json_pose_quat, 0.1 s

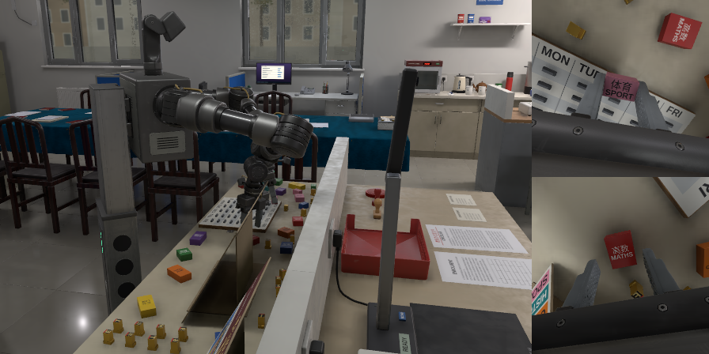R 287 -296 64, -4 11 -99, 93 36 0, 54. L 466 -104 80, 21 -8 -97, -38 -93 0, 37. Base. Camera -298 -1717 678, 40 88 -28, 91 -41 0
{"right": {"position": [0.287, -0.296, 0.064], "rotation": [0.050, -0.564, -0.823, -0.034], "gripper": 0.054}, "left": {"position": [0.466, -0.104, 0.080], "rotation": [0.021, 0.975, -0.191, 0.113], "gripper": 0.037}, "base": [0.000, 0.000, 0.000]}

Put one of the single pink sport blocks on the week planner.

{"left": {"position": [0.402, -0.093, 0.081], "rotation": [0.027, 0.964, -0.242, 0.111], "gripper": 0.028}}
